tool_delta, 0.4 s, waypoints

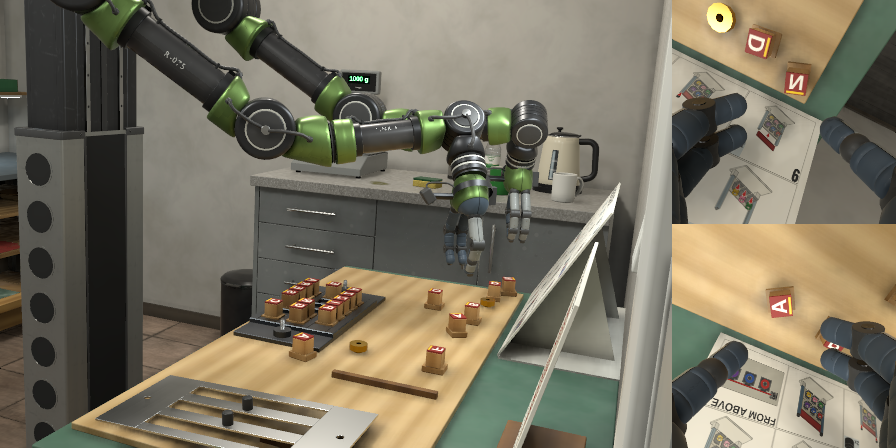R 236 297 1217, -1 100 3, -17 -3 98, 48, tips 0 -33 145, 12 32 147, -12 32 147. L 390 298 1488, -1 99 -14, 6 14 99, 48, tips 0 33 146, 12 -32 146, -12 -32 147. Base. Camera 442, 1 19 98, 100 -5 0

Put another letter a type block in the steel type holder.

R499497561500500500501t500499500i500500500m500500500 L500508559500500500501t500500500i500500500m500500500 B500500500
